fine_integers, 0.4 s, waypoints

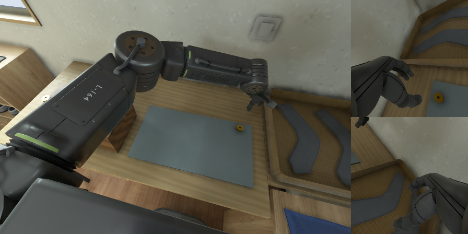R 500 -481 1090, 0 0 -100, 97 26 0, 68, tips 12 -1 105, 20 79 106, 5 80 105, -8 34 56, -18 33 50. L 555 -176 1045, 0 0 -100, -76 65 0, 40, tips 13 -13 104, 20 -66 106, 6 -66 105, -9 -34 55, -18 -33 50. Base. Head 14 54. Camera 124 15 1494, 56 14 -81, 24 -97 0
50023,-48062,108981,-19117,-24917,-86,6803,1239,-102,10466,2010,7945,10554,546,7977,10547,-841,3414,5572,-1809,3304,5020,55466,-17560,104533,-13076,28560,55,4047,1283,-1288,10420,1997,-6557,10556,550,-6633,10502,-853,-3398,5531,-1772,-3309,4987,0,0,0,2471,9485

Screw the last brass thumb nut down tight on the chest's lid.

50053,-48072,108976,-19112,-24911,-87,6766,1243,-101,10468,2014,7878,10555,543,7969,10547,-842,3415,5584,-1787,3305,4962,55418,-17590,91043,-13217,28490,42,4025,1288,-1425,10422,1998,-6405,10557,551,-6530,10504,-859,-3414,5525,-1741,-3307,4994,0,-7,1,2468,9485
